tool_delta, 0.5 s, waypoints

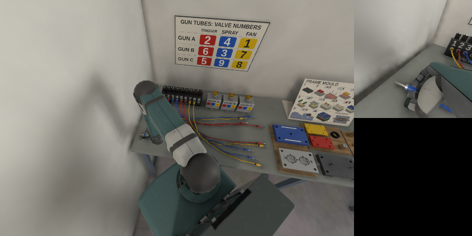R -223 956 518, -48 88 0, 0 0 100, 1, tips 18 34 106, 18 57 108, 7 44 67. Base. Head -37 55. Camera 953, 0 82 57, 100 0 0

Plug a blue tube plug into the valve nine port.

R508500486500500501499t501512494i503487492m500501496 B500500500
